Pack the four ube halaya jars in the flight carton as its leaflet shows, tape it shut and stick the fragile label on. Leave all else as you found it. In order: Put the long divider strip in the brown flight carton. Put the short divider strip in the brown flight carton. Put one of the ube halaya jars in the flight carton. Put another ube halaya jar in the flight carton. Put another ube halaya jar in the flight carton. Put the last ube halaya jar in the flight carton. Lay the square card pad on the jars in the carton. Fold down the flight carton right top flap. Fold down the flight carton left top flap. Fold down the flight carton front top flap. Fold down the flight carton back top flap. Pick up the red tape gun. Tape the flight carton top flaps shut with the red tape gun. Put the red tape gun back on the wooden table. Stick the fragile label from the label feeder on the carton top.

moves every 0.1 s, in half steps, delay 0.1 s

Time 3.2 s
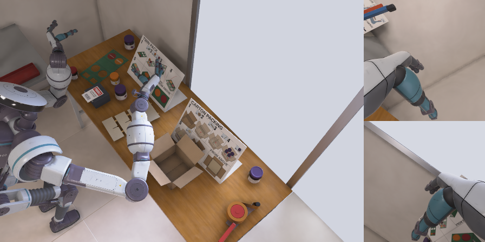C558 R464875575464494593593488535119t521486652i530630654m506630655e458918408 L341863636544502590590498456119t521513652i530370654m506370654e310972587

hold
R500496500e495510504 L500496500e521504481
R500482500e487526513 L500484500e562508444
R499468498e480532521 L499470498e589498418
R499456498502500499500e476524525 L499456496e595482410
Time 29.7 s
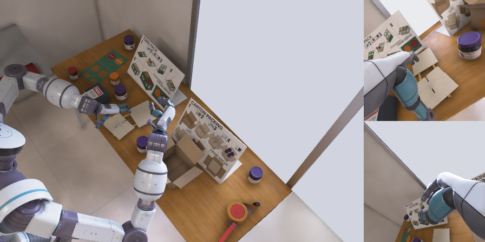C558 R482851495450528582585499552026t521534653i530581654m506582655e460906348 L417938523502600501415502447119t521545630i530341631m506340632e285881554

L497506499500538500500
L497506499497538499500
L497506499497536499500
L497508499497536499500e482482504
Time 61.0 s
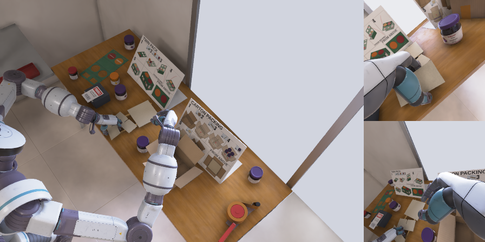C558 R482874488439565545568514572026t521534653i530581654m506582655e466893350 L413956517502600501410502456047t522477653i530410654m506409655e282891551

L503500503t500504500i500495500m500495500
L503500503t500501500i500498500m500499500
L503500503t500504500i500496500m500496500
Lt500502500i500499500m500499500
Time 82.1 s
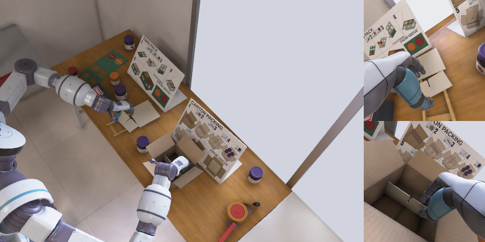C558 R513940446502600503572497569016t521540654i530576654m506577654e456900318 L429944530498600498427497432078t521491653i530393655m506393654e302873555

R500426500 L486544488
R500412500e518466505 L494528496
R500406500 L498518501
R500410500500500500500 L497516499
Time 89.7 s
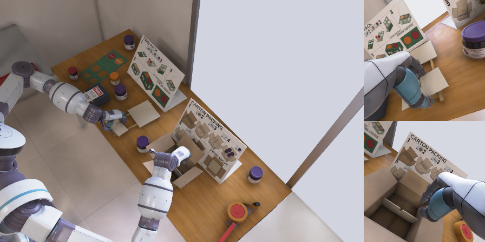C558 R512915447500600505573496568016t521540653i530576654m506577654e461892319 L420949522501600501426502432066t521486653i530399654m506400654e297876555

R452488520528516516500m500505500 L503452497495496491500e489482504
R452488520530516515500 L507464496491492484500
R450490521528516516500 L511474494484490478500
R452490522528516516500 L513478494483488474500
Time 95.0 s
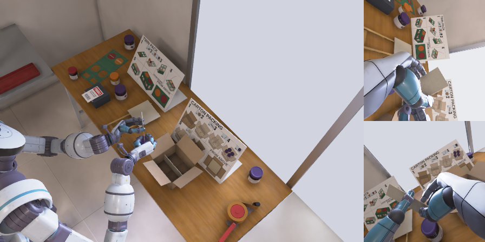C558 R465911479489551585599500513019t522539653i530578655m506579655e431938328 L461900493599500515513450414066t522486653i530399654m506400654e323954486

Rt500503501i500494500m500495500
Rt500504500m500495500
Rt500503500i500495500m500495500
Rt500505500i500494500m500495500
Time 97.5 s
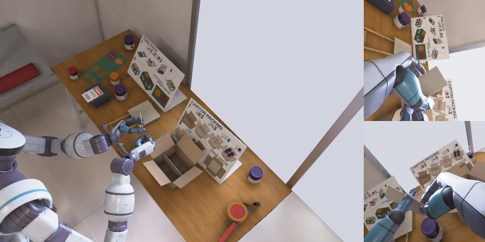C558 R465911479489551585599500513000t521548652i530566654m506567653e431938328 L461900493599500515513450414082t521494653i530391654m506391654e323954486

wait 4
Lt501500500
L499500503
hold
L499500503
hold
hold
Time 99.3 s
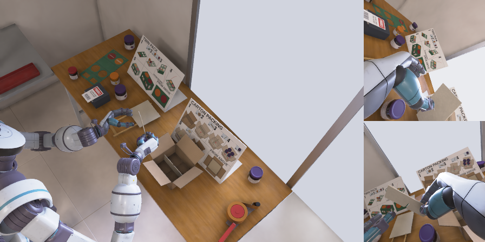C558 R470901477480557580594489531000t521548652i530566654m506567653e443923321 L443896504598516515518473405082t522494653i530391654m506391654e310952497

R533438491492468482500 L461488547526502523500e460464570
R534438489494468481500 L462488546526502523500
R534440489494468481500 L464490545529504524500
R533442491494470481500 L464490545529504524500e453458564
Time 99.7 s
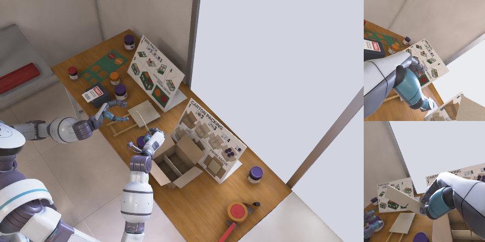C558 R476889475471564571582479553000t521548652i530566654m506568653e454904317 L435895514594529517519497402082t522494653i530391654m506391654e301944511

R533440491492470482500 L462490544527504525500e451454562
R534444493492468482500e528452516 L462492544527504525500e450454559
R533448491494468481500 L462490544526504523500e448452555
R531460492494468481500 L464492543526504523500e447450551
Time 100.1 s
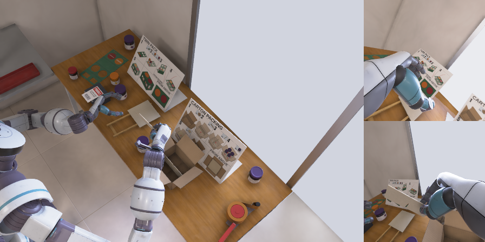C558 R482877473465572560565472571000t521548652i530566654m506568653e460894320 L427893524589541522515519403082t522494653i530391654m506391654e291935523

R532466494494470481500 L464490543527504525500e446446547
R532474494492470482500 L462490544527502525500e445446543
R530486494491470480500 L462492544527502525500e444446541
R529492493493468479500m500498500 L464492545527504525500e442444540
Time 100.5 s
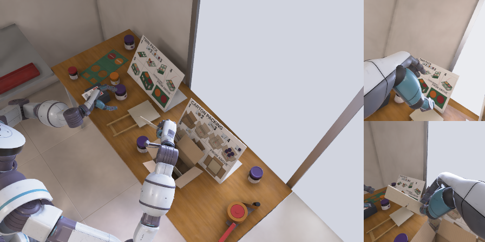C558 R489872471464581547540468586000t521548652i530566654m506568653e464889327 L418892534580551531507543410082t522494653i530391654m506391654e280924533

R529504493494468481500 L464492545527504525500e440442536
R527510493494468481500 L464492543526504523500e441442532
R528520495492470482500 L463492542526504523500e440442528
R527530493491470480500i500491497m501496498 L463492542526504523500e440440524
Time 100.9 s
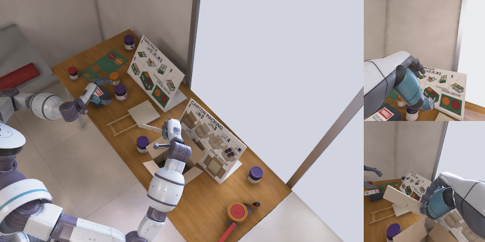C558 R495875469466587535515468594000t521548652i530566654m505568654e466888335 L410890544572557540496561421082t522494653i530391654m506391654e268912540

R527538493491470480500 L464490543529504524500e441438519
R527546493491470480500 L464492543529504524500e440438517
R527554493492470482500 L464494543526504523500
R527556493492470482500 L462494544526504523500
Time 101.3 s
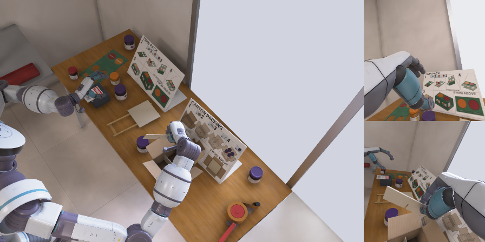C558 R500884467472593525493472596000t521548653i530565654m506568654e468888342 L403889552564559549484573433082t522494653i530391654m506391654e256899543

R527556493491468480500 L461494542527504525500
R527556493491468480500 L463494542527504525500
R525556494491470480500 L464494543526504523500
R527556493491470480500 L465494541526502521500e454442500
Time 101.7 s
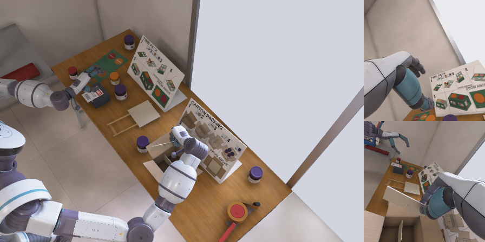C558 R506896465481597515468479592000t521548653i530565654m506568654e468888349 L395888562555559560469581449082t522494653i530391654m506391654e244887544

R525556492491470480500 L477496526515502514500
R525558492491470480500t503513496
R527558491491470480500 L500502500500500500500
R525554494492470482500
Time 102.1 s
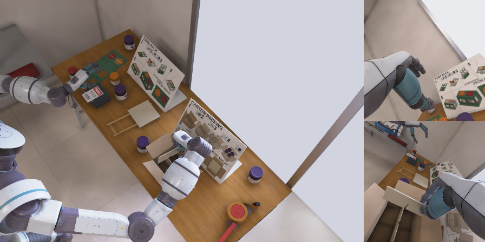C558 R512909463492599507446490584000t522548653i530566655m506568654e469887355 L392887565551557564464582455082t522494653i530391654m506391654e241882544

R515532495494482487500 L500500500500500500500
R504512499
hold
hold
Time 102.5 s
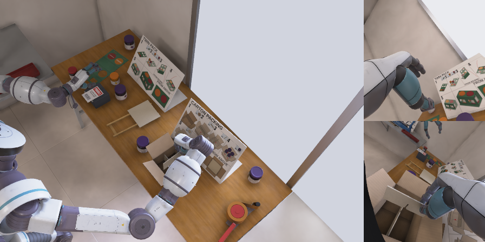C558 R514913462497600504439495579000t522548653i530566655m506568654e469887358 L392887565551557564464582455082t522494653i530391654m506391654e241882544

hold
hold
hold
R499500503
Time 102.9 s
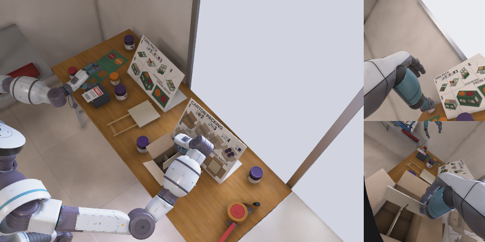C558 R514913462497600504439495579000t522548653i530566655m506568654e469887358 L392887565551557564464582455082t522494653i530391654m506391654e241882544

hold
hold
hold
Re506486492
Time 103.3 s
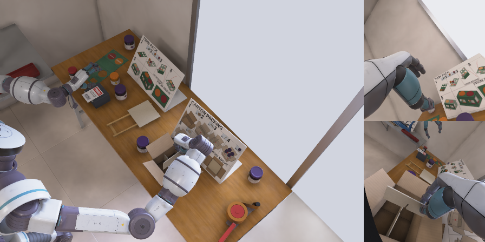C558 R514913463497600504439495579000t522548653i530566655m506568654e469887358 L392887565551557564464582455082t522494653i530391654m506391654e241882544

Re511468482
Re513454477
Re513452477
Re512452479
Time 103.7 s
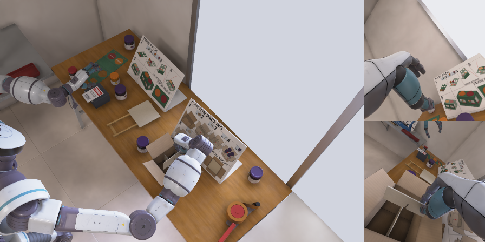C558 R514913463498600504439496579000t522548653i530566655m506568654e471879354 L392887565551557564464582455082t522494653i530391654m506391654e241882544

Re511454482
Re507454483
R499502498e508452487
Re507452489
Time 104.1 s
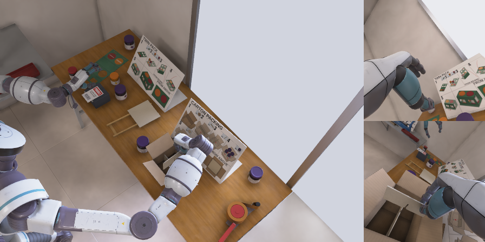C558 R514913463498600504439496579000t522548653i530566655m506568654e473869351 L392887565551557564464582455082t522494653i530391654m506391654e241882544

Re508450491
Re506452494
Re505454496
Re504454499
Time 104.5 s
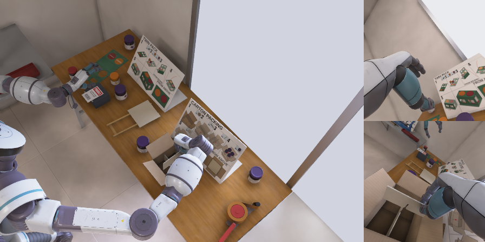C558 R514913463498600504439495579000t522548653i530566655m506568654e474859349 L392887565551557564464582455082t522494653i530391654m506391654e241882544

R499500498e505454503
Re503454501
Re501452502
R502500499
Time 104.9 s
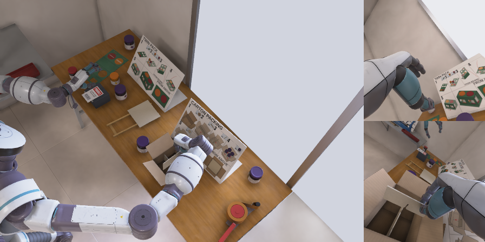C558 R514913463498600504440495580000t522548653i530566655m506568654e475849349 L392887565551557564464582455082t522494653i530391654m506391654e241882544

R502500499500498500500
Re502498506
hold
hold
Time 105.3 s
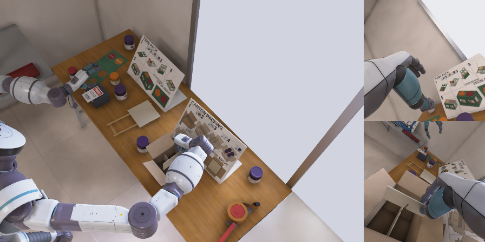C558 R514913462498600504439495579000t522548653i530566655m506568654e475847350 L392888565551557564464582455082t522494653i530391654m506391654e241883544

R498500501
R498512501503504501500
R498526501506506504500
R498538501506506504500
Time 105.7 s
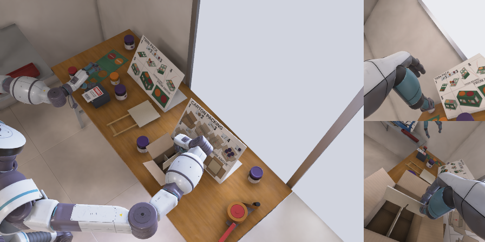C558 R514915463497600506441493580000t522548653i530566655m506568654e475849349 L392887565551557564464582455082t522494653i530391654m506391654e241882544

R501546502e496518495
R501548502502502499500e497516499
R500546500e501518504
R499548498e501522504
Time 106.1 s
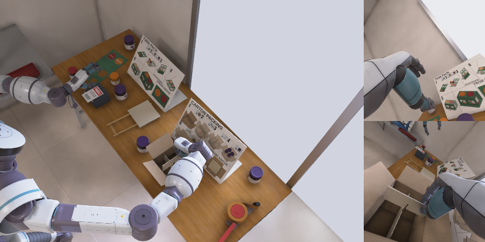C558 R514925463496600508442491581000t522548653i530566655m506568654e475853349 L392888565551557564464582455082t522494653i530391654m506391654e241882544

R500540500e499518503
R500538500e499518504
R500540500e501518508
R500542500e501520508
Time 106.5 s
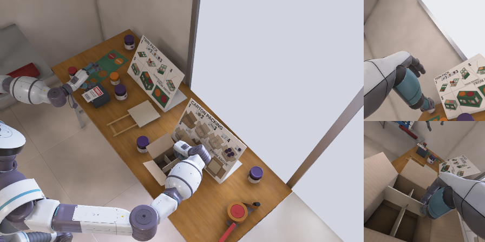C558 R514934463496600508442491581000t522548653i530566655m506568654e474857350 L392888565551557564464582455082t522494653i530391654m506391654e241882544

R500538500e501518508
R500536500e497516503
R500530500
R499526498
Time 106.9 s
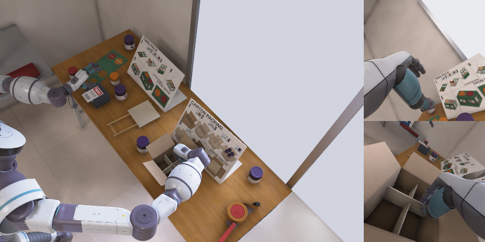C558 R514941463496600508442491581000t522548653i530566655m506568654e474861351 L392887565551557564464582455082t522494653i530391654m506391654e241882544

R499522498
R500512500
hold
hold
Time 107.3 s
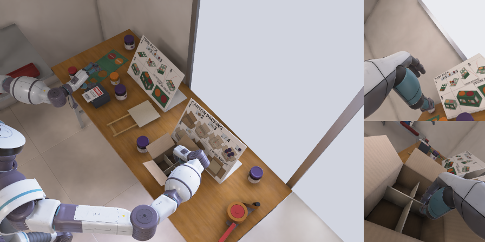C558 R514944463496600508442491581000t522548653i530566655m506568654e474862352 L392887565551557564464582455082t522494653i530391654m506391654e241882544

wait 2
Rt503510497i499493497m500497499
Rt501503499i500498499m500499500
Rt500499500i500501500m500501500
hold
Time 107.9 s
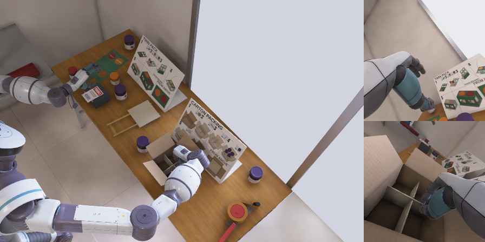C558 R514944463496600508442491581000t522547653i530566655m506568654e474862352 L392887565551557564464582455082t522494653i530391654m506391654e241882544

Rt500499500i500501500m500501500
Rm500501500
Rt500497500i500503500m500503500
Rt500494500i500507500m500506500
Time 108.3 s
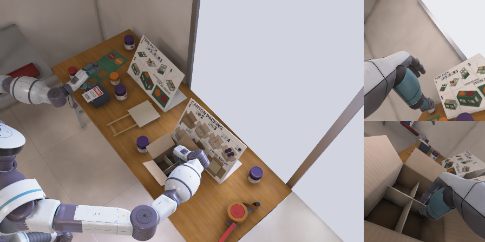C558 R514944463496600508442491581003t521545653i530568655m506570654e474862352 L392887565551557564464582455082t522494653i530391654m506391654e241882544

Ri500507500m500505500
Rt500497500
hold
hold
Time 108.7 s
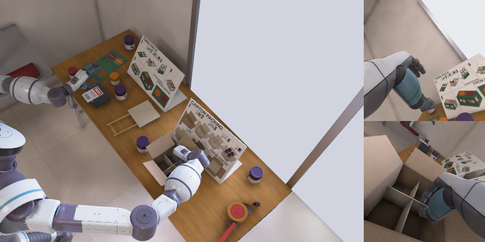C558 R514944463496600508442491581014t521540653i530575655m506575654e474862352 L392887565551557564464582455082t522494653i530391654m506391654e241882544

R500478500
R500454500
R500432500e503464491
R500422500e503458491
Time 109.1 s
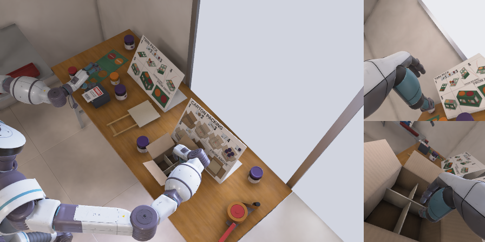C558 R514938463496600508442492581014t521540653i530575655m506575654e474859350 L392887565551557564464582455082t522494653i530391654m506391654e241882544

R499408503e503456491
R494406502t500498500i499502500m500502500e499456485
R476414504500506500500t500495500i499506500m500506500e496456470
R453434503498516501500t500491500i500509500m500509500e497464459
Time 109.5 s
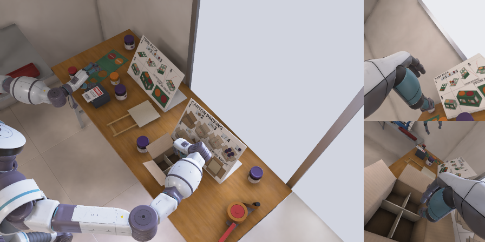C558 R513919463497600508443492581016t521540653i530576655m506576654e474849346 L392887565551557564464582455082t522494653i530391654m506391654e241882544

R424462506498524501500t500489500i500511500m500511500e494470443
R406480508498532501500t500488500i500511500m500511500e490464436
R393490508498536501500t500489500i500511500m500511500e488466439
R392490510501536502500t500489500i500511500m500511500e488460449
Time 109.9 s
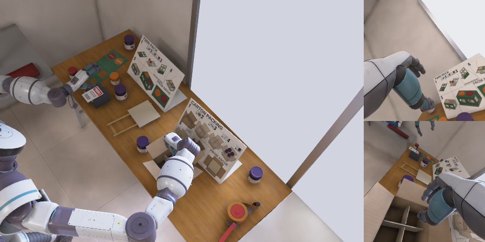C558 R497912465498600506459494591041t521527653i530589655m506589654e472841334 L392887565551557564464582455082t522494653i530391654m506391654e241882544

R389498507499534503500t500488500i500511500m500511500
R392488510498534501500t500488500i500511500m500512500
R394496509498534501500t500488500i500511500m500512500
R401496513498534501500t500490500i500510500m500510500e493446504
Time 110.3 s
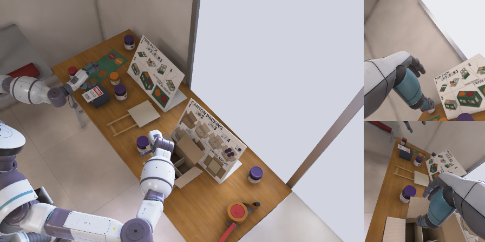C558 R474911466499600504484496599069t521514653i530602655m506603654e470832329 L392887565551557564464582455082t522494653i530391654m506391654e241882544

R417502523499534503500e497448528
R438510535499534503500
R469524552496534501500
R497534568496536501500
